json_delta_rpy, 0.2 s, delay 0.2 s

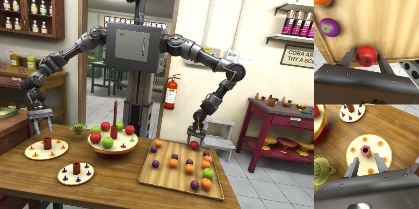R 501 -297 90, 32 56 -77, 86 -50 0, 46. L 137 483 27, 0 0 -100, -20 -98 0, 66. Base. Camera 1208 440 578, -94 -20 -29, -25 96 13

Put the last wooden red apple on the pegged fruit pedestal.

{"left": {"grip": 0.24}}
